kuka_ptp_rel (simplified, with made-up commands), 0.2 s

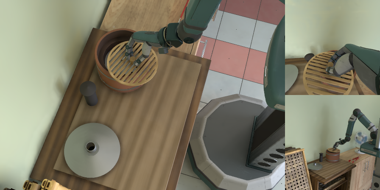R joints -8 42 130 -41 50, 563 108 219, 28 51 -81, 87 -49 0, 13, tips 15 30 124, 21 59 125, 4 57 125. Torso joints 854. Camera 370 659 1331, 10 -36 -93, -96 -28 0

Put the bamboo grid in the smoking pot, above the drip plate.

PTP_REL {A1 3.21, A2 2.39, A3 -5.06, A4 2.78, A5 0.06}
GRIP(0.0)
